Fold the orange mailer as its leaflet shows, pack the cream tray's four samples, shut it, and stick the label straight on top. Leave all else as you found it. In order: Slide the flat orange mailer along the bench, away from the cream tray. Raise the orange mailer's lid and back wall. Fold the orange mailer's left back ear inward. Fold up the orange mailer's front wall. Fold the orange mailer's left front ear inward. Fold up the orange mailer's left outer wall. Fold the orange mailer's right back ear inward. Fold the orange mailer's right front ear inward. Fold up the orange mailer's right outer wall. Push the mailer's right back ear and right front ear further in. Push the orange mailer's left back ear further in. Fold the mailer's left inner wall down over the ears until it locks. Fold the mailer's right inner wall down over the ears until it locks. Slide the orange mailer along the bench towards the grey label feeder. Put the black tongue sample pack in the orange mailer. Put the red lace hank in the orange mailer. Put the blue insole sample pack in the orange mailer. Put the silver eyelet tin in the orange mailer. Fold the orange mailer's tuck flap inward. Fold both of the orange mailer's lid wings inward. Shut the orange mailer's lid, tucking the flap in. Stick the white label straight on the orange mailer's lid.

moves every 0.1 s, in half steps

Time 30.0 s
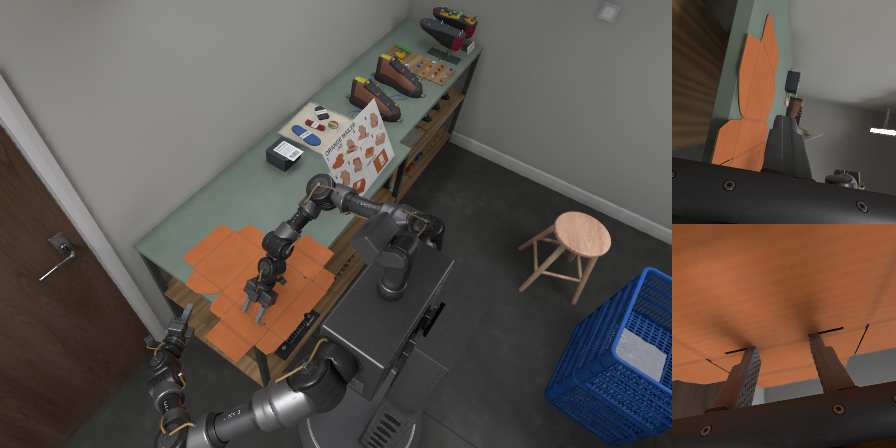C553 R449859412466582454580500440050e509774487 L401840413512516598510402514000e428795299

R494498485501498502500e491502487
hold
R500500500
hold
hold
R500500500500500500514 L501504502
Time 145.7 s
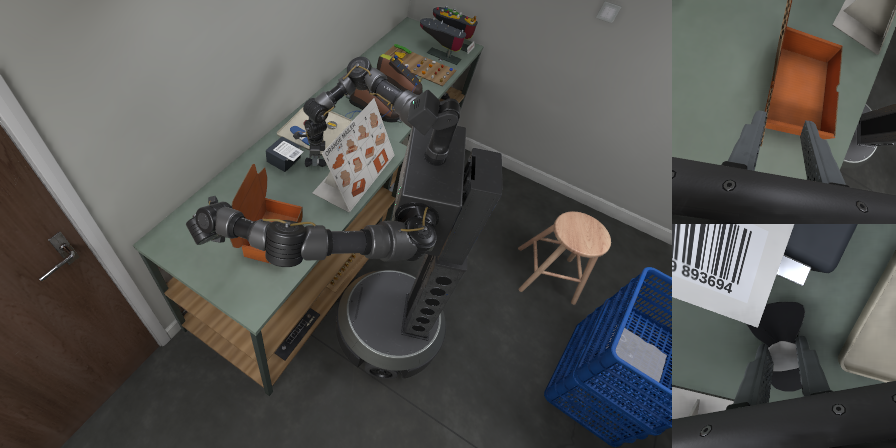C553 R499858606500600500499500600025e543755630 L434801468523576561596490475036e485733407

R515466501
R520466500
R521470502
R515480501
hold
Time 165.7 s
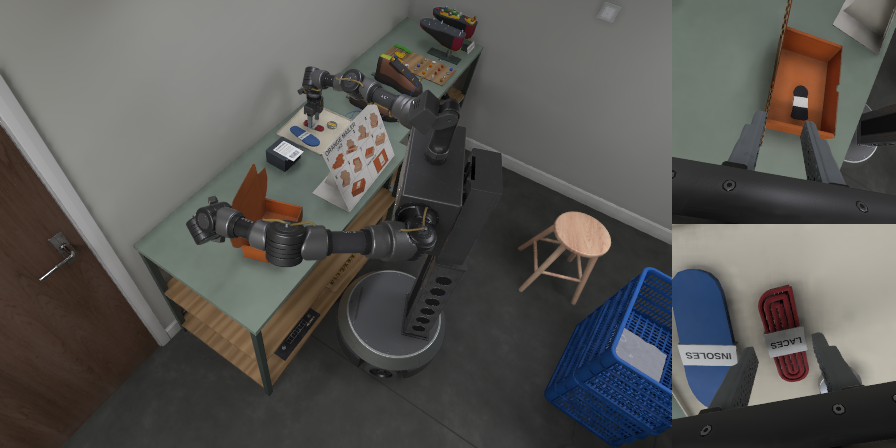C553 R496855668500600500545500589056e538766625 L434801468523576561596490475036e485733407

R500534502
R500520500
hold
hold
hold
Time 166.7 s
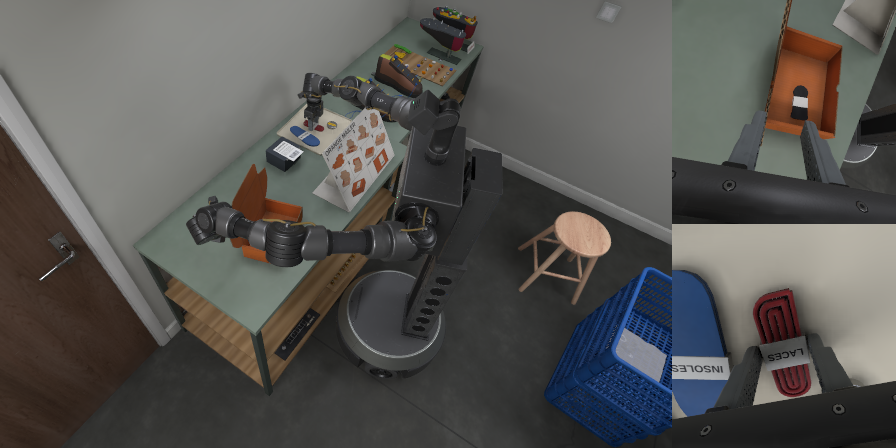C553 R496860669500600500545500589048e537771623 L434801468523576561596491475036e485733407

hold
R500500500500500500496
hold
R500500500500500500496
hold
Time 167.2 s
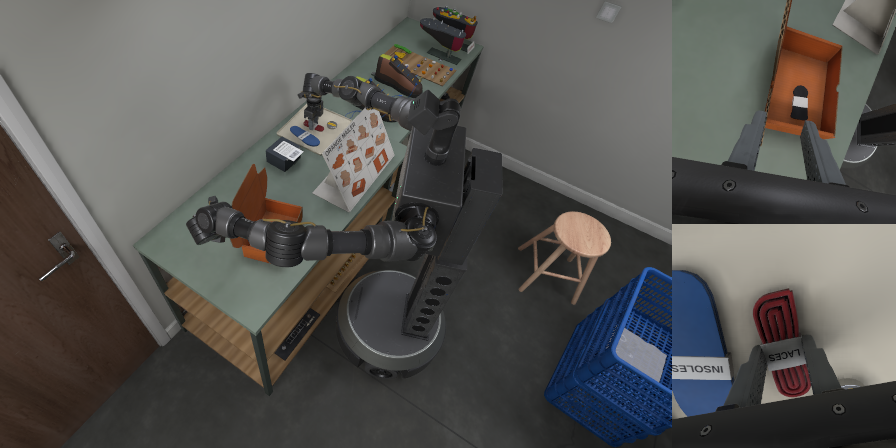C553 R496860669500600500545500589036e537771623 L434801468523576561596491475036e485733407

R500500500500500500496
hold
R500500500500500500496
hold
R502500500500500500496
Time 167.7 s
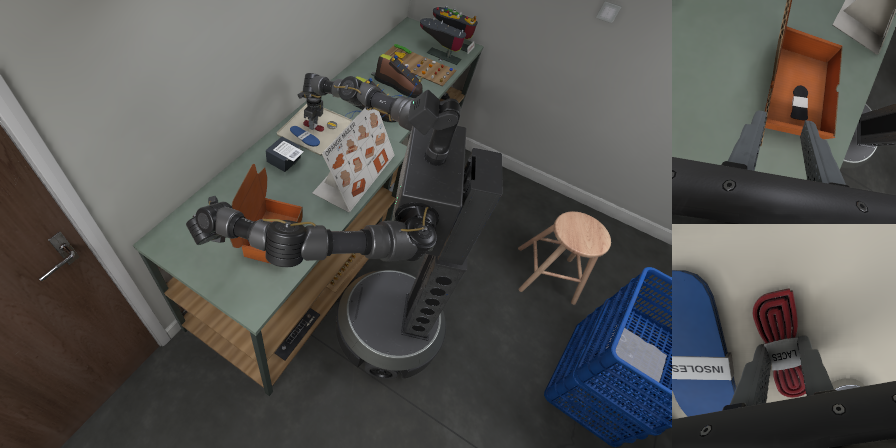C553 R495860669500600500545500589025e537771622 L434801468523576561596491475036e485733407

hold
R500500500500500500497
R500500500500500500490
hold
R500500500500500500509
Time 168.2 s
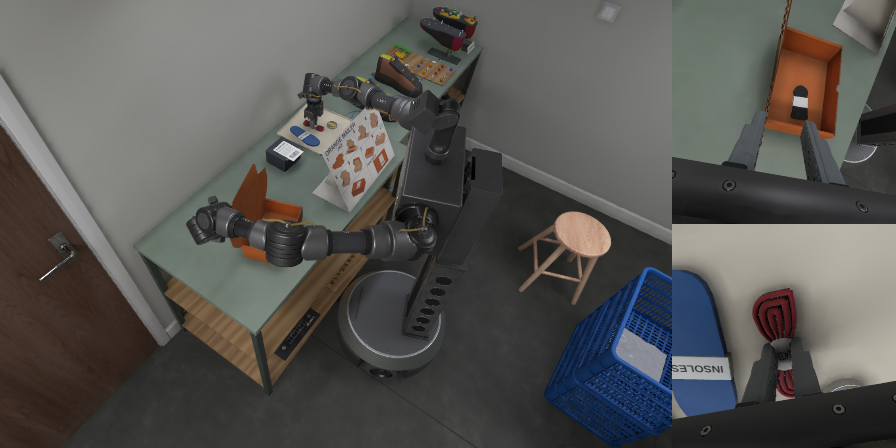C553 R496860669500600500545500589015e537771623 L434801468523576561596491475036e485733407

hold
R500500500500500500496
R500500500500500500496
R500500500500500500496
R502500500500500500496
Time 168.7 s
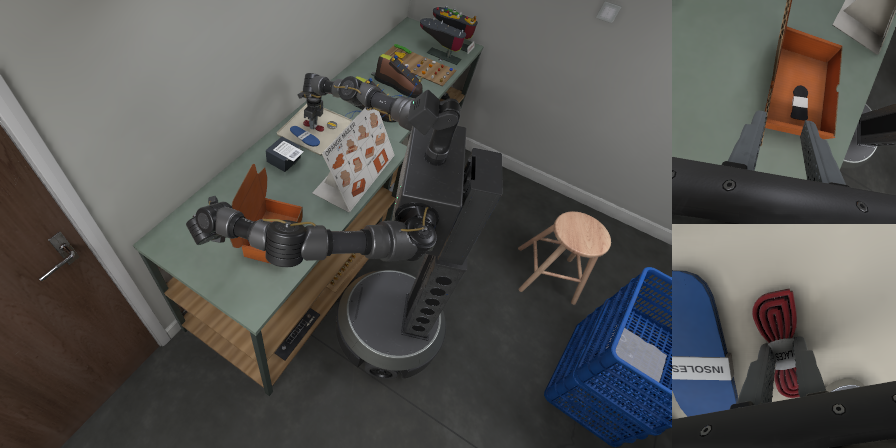C553 R495860669500600500545500589020e537771622 L434801468523576561596491475036e485733407

hold
hold
R500500500500500500496
hold
R500500498500500500497
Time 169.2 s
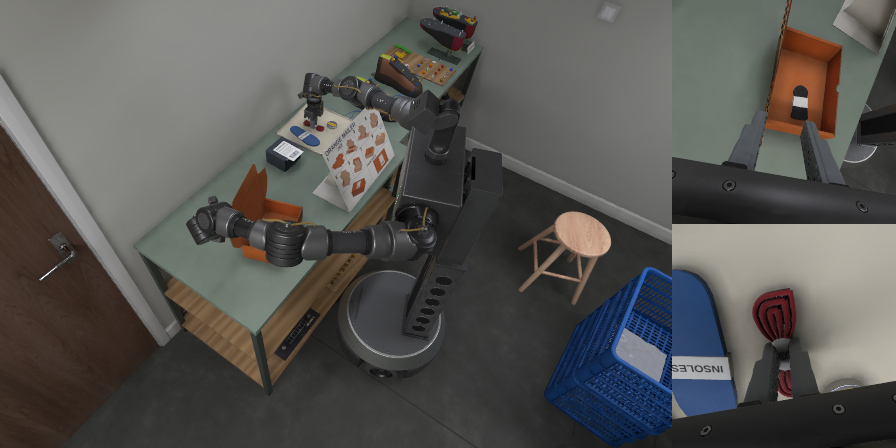C553 R496860669500600500545500589011e537771623 L434801468523576561596491475036e485733407

hold
R500500500500500500497
hold
hold
hold
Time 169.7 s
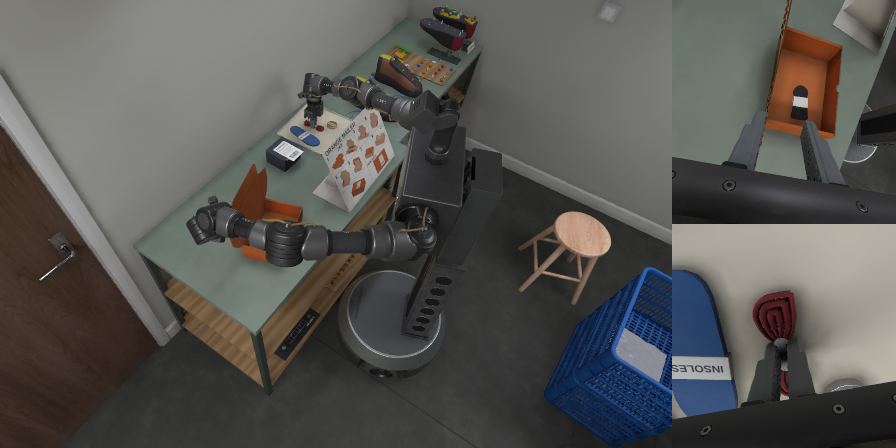C553 R496860669500600500545500589009e537771623 L434801468523576561596491475036e485733407

R500500500500500500497
R500500500500500500506
R500500500500500500506
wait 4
R500482500
R500462498
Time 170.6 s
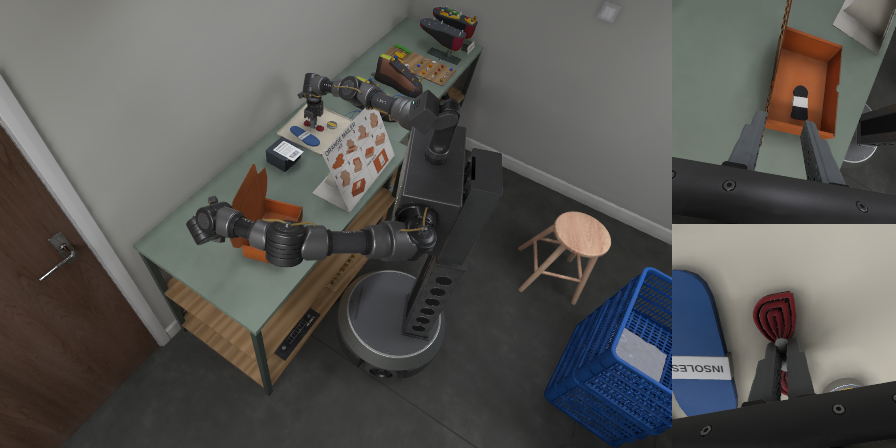C553 R496859669500600500545500589008e537770623 L434801468523576561596490475036e485733407

R500442498
R502440500
R502458500
hold
hold
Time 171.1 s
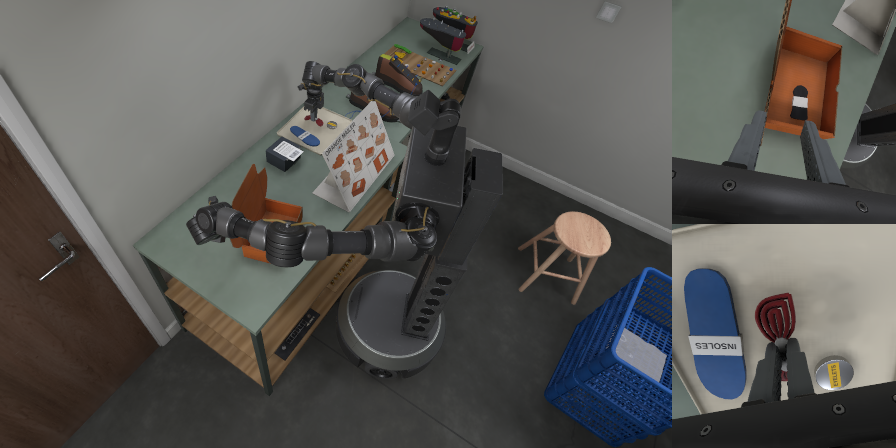C553 R496848669500600500545500589008e540761627 L434801467523576561596491475036e485733407

hold
hold
hold
R497494476500506500500
R491488449500512500500
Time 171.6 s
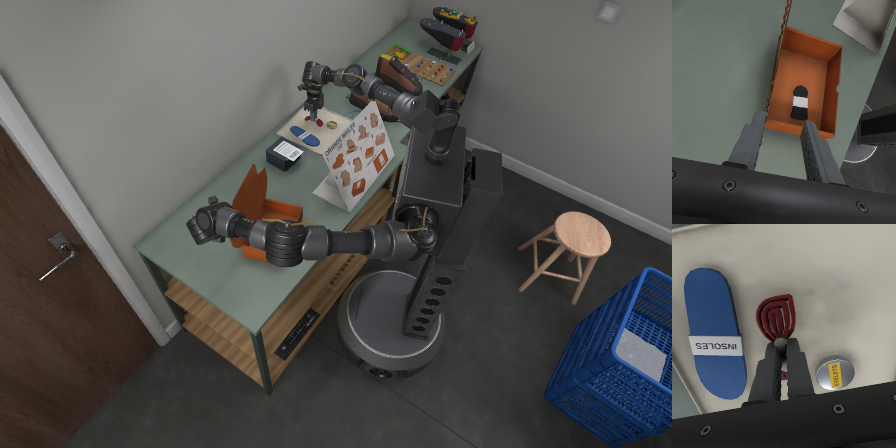C553 R495849667500600500546500589008e540760627 L434801468523576561596491475036e485733407

R484478417500520500500
R482470398500524500500
R482468387500528500500
R479468384500528502500e510468508
R478472382500530500500e493466495
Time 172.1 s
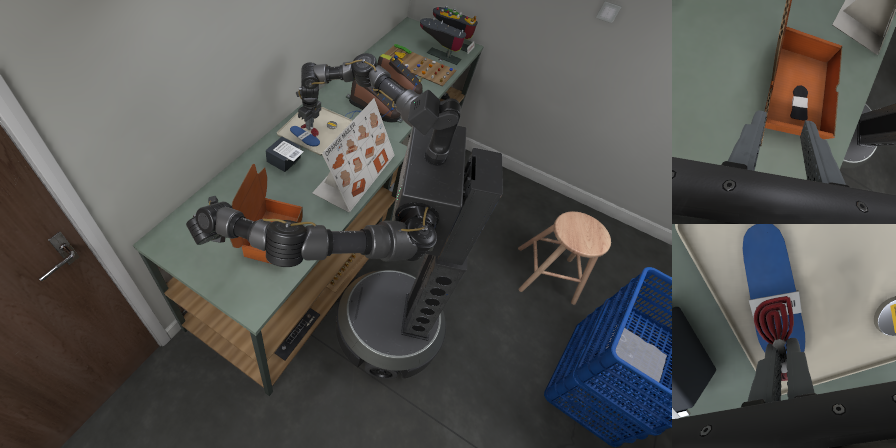C553 R491842643500600501564499577008e548752633 L434801468523576561596490475036e485733407

R478472382498528500500e480468482
R481474383498530498500e473472477
R479472384498530500500e470468474
R479474384498530500500e462470465
R481478383500528500500e456478458
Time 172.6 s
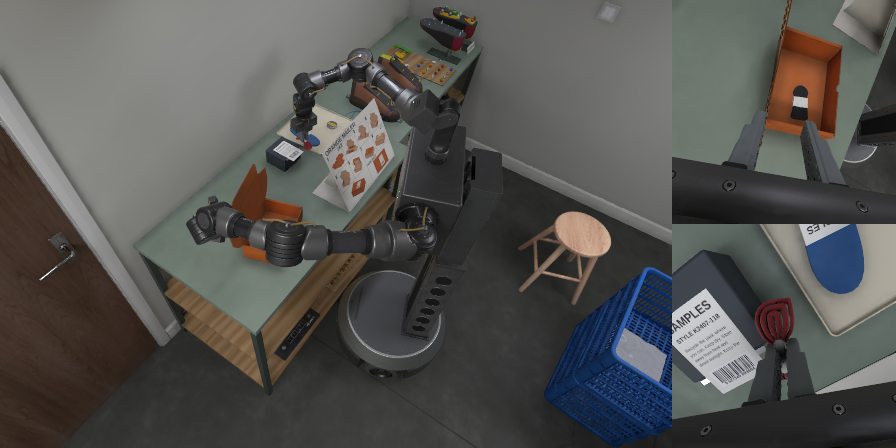C553 R486836614500600500581500559008e541744628 L434801468523576561596491475036e485733407

R481480383500530500500e453474451
R478484382500530500500e452478447
R478486380498530500500e451484443
R478488380498530500500e449484435
R480492380498530500500e447486428
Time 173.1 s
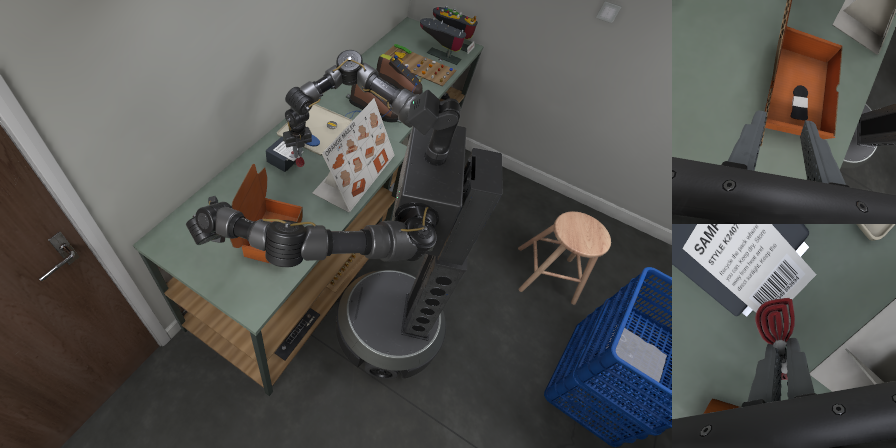C553 R481832584500600500593500537008e529739614 L434801468523576561596490475036e485733407

R480494381500530500500
R480498380500530500500
R478502380500530500500e452498412
R478504380498530500500e455496405
R478504382498530500500e462500408
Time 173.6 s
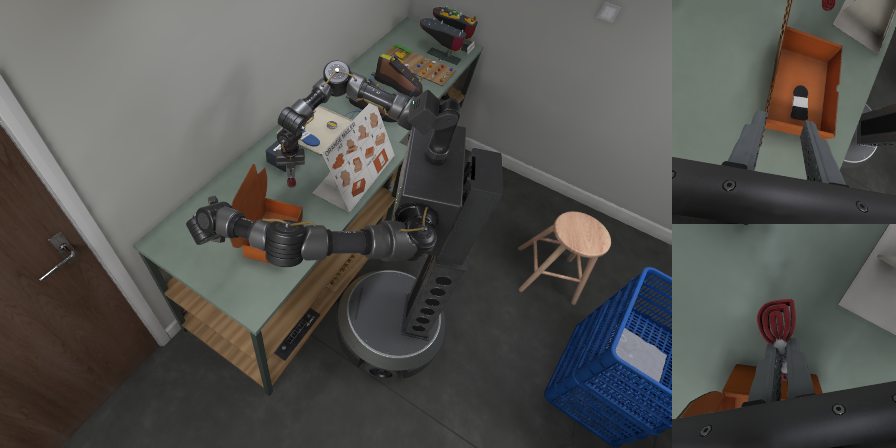C553 R475831555500600500599500512008e517738593 L434801468523576561596490475036e485733407

R480504380498530500500e462516402
R480506381500530500500e468518399
R480506381500530500500e474510391
R481510383500528502500e481504385
R481522396500526502500
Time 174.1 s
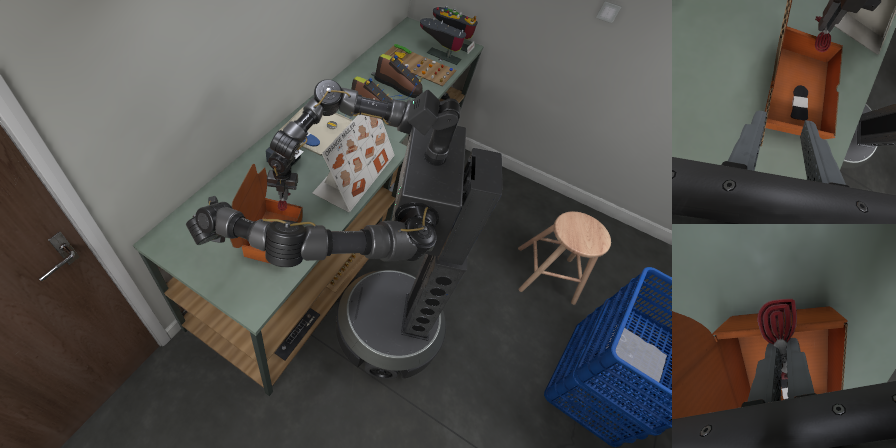C553 R470833525501600500599499486008e509741567 L434801468523576561596490475036e485733407

R486542415500522502500
R490564447498514500500
R495576477
R497582495
R500580500
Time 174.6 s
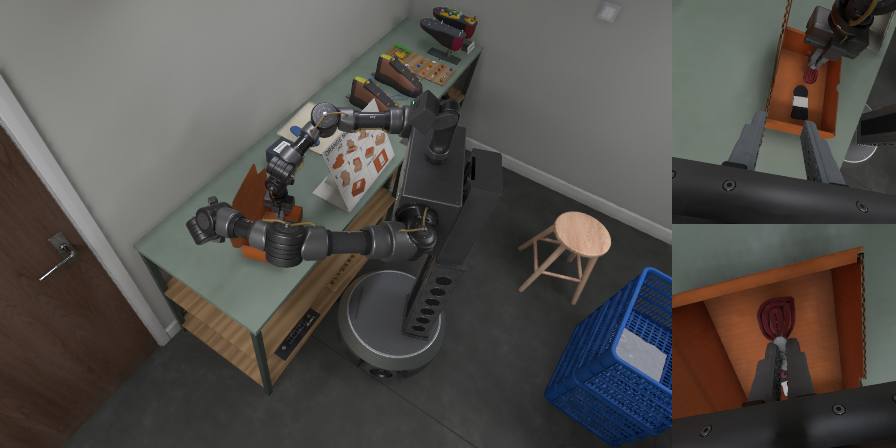C553 R468848513500600500597500475008e508754552 L434801468523576561596490475036e485733407

R502568500
R502552500
R500528500
hold
hold
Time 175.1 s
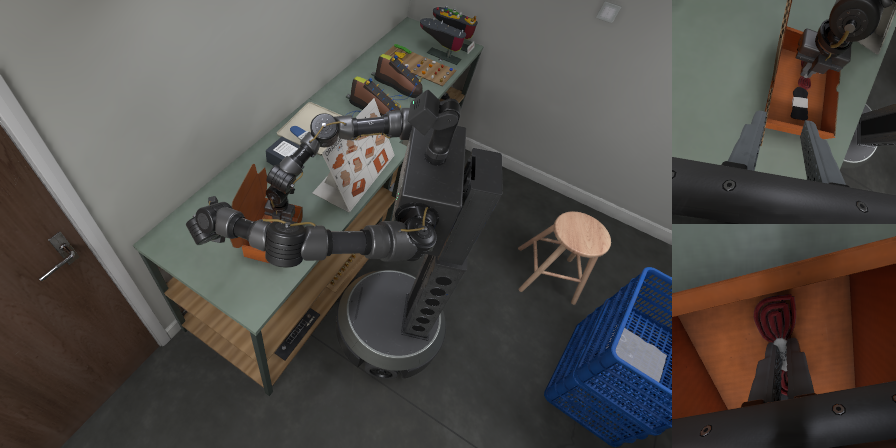C553 R468859513500600500597500476008e508762550 L434801468523576561596491475036e485733407

hold
hold
hold
R500500500502500500516
hold
R500502500
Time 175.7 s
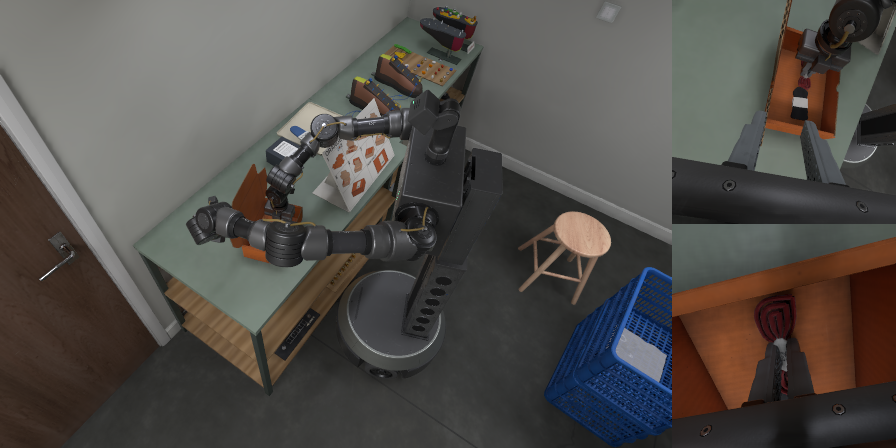C553 R468859513500600500597500476016e508762550 L434801468523576561596490475036e485733407

hold
R500500500500500500524
hold
hold
hold
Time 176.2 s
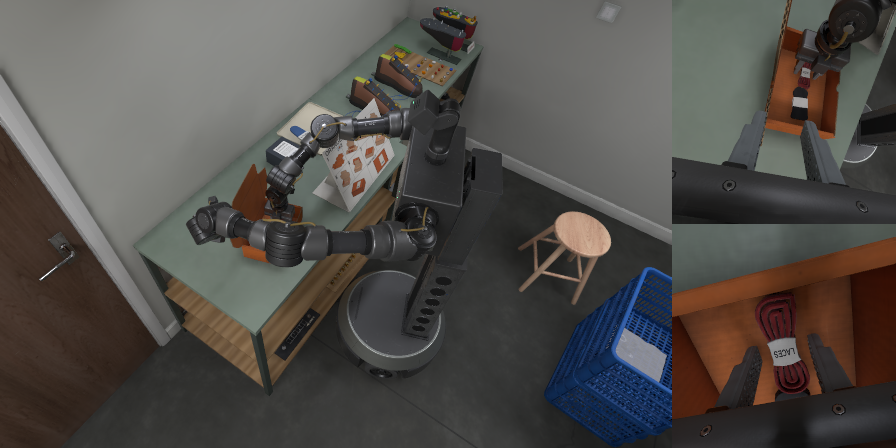C553 R468859513500600501597500476048e508762549 L434801468523576561596491475036e485733407

R502500500500500500506
R500498500
R500492502
R500466502
R500438500
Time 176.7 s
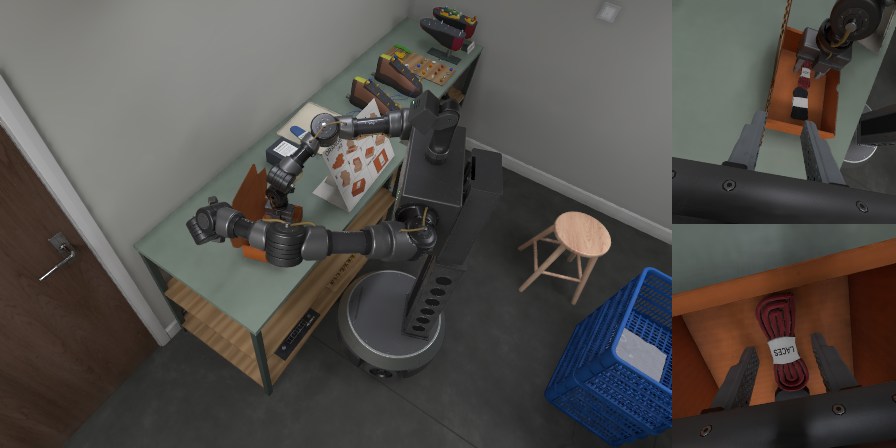C553 R468858513500600501597500476054e508760550 L434801468523576561596491475036e485733407

R500408502
R502396510500498500532
R505398534500492500500
R507408562500486500500
R511426590500482498500
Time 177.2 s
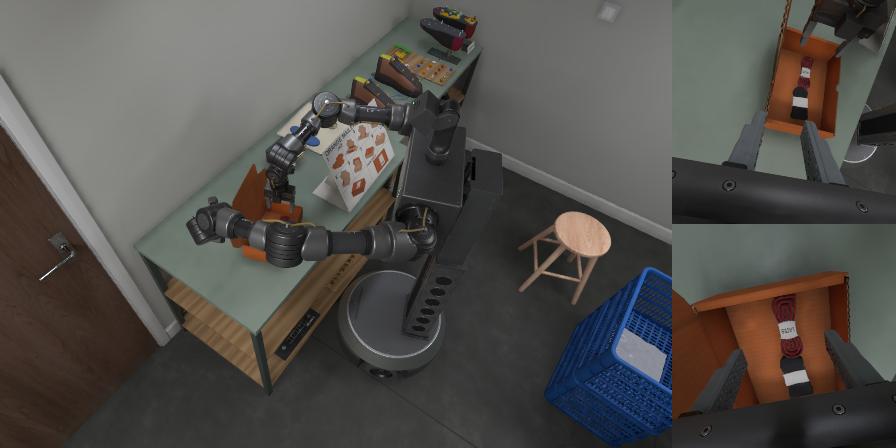C553 R469834519499600501598501480086e508744561 L434801467523576561596491475036e485733407

R514442603500478498500
R516450609500476498500e526448599
R514448610500474500500
R514448610500474500500
R516450609500476500500e542446581
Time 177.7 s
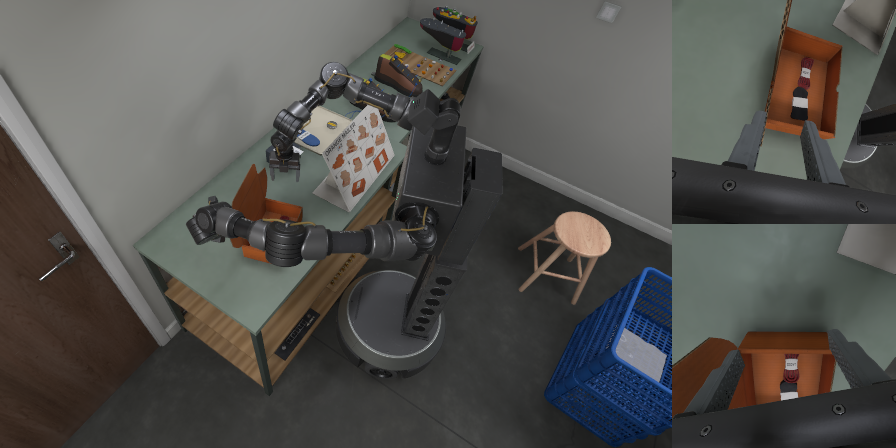C553 R472820545500600500600500501086e515731585 L434801468523576561596491475036e485733407

R516456611500476498500e546442570
R514460614502474498500
R515470615502474500500
R516480619500474500500
R518496619500474500500
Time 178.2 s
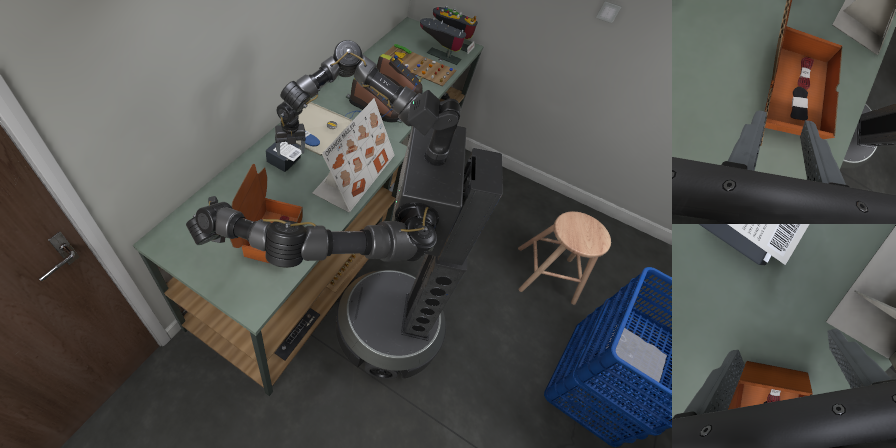C553 R476811573500600500597500523086e527721603 L434801467523576561596491475036e485733407

R516508621500474500500
R515522617502474500500
R514532614502474500500
R514544610502474500500
R513554608500476500500e525548548
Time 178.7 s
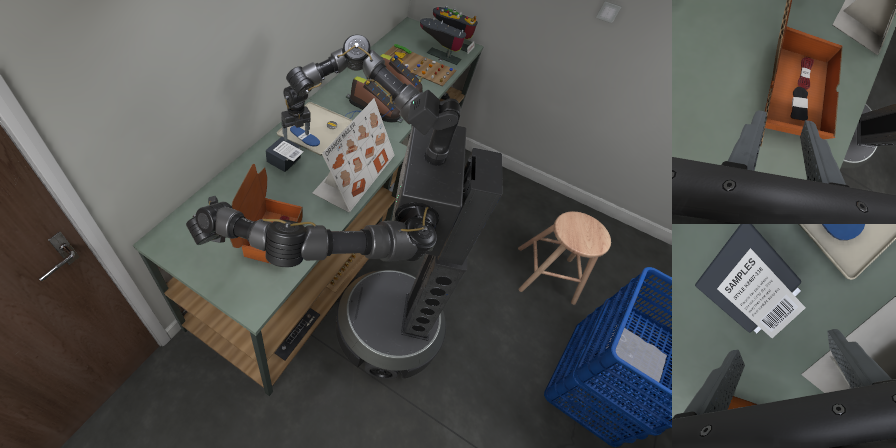C553 R479817602500600500590500544086e536725617 L434801468523576561596491475036e485733407

R515560605500476500500e520558545
R514562603500476500500e519560539
R514564601500476500500e515560532
R514564601500478500500e512566526
R514562601502478500500e508560519
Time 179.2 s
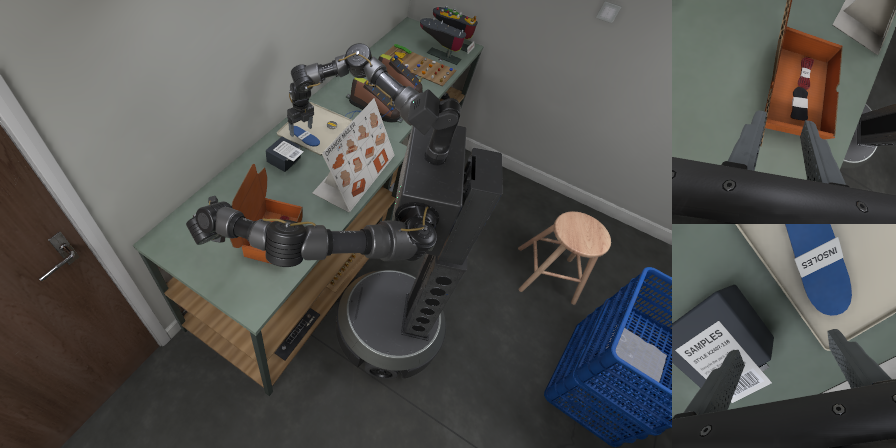C553 R483833628500600499579500561086e540740626 L434801468523576561596491475036e485733407

R514562601502478500500e503558512
R511556590502478500500e494556501
R510546574500482500500e491554496
R506530548500488502500
R504518528500494502500
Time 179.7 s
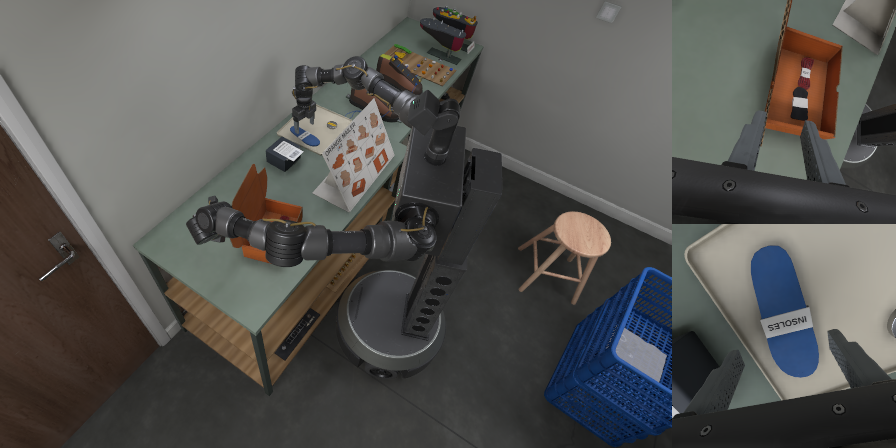C553 R486845649500600500568500573086e539753626 L434801468523576561596490475036e485733407

R500506510
hold
hold
hold
hold
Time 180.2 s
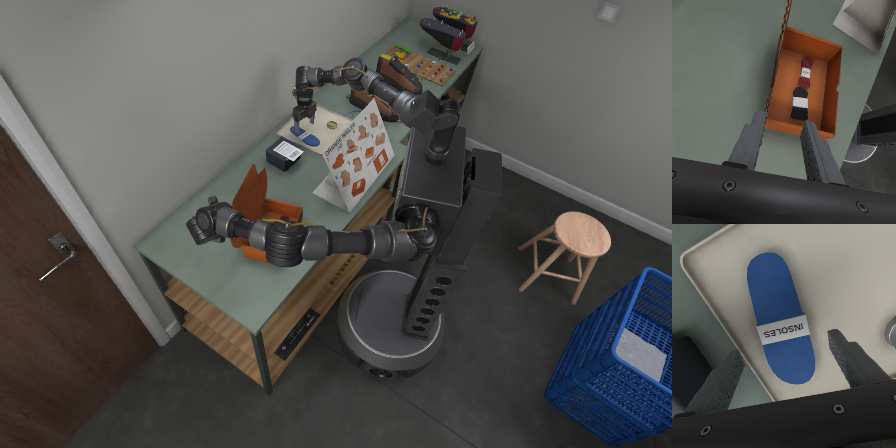C553 R485846650500600500568500574086e539754626 L434801468523576561596490475036e485733407

R500522500500498500494
R500546498500496500500
R500556498
R500548498
R500540498
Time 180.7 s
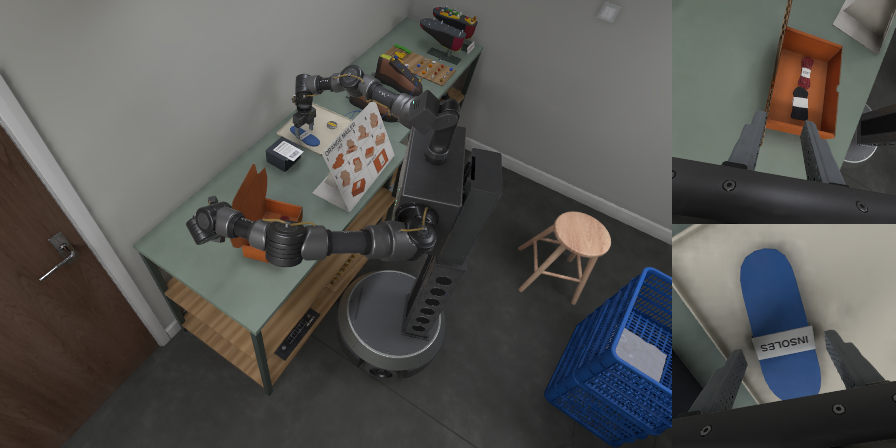C553 R485856650500600500566500575080e537760624 L434801468523576561596490475036e485733407

R500534498
R500522500
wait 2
R500500500
hold
R500500500502500500496
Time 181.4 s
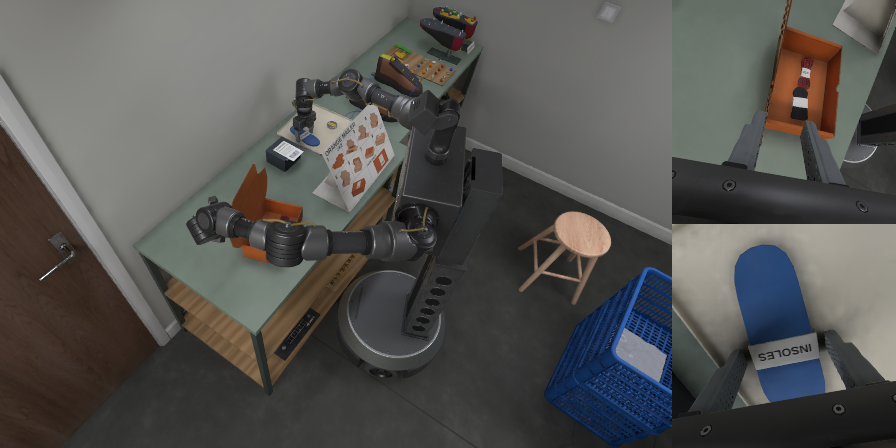C553 R485860650500600500566500575080e536764623 L434801468523576561596491475036e485733407

hold
hold
R500500500500500500496
hold
R500500500500500500496
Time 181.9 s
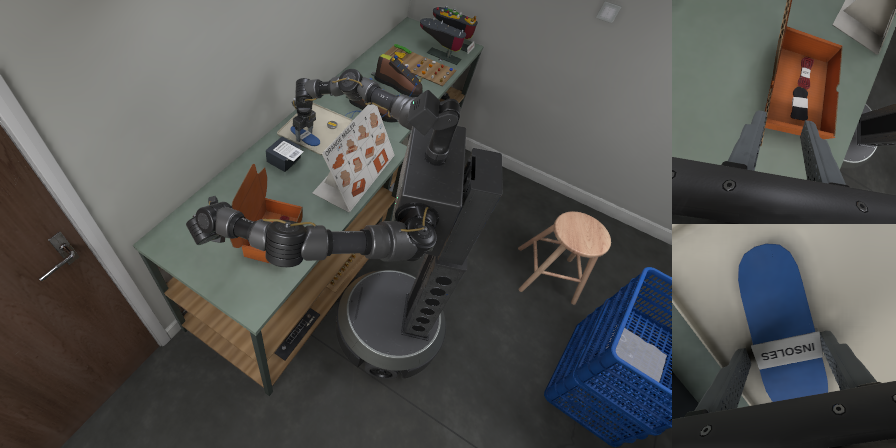C553 R485860650500600500566500575072e536764623 L434801468523576561596491475036e485733407

hold
R500500500500500500496
hold
R500500500500500500496
hold
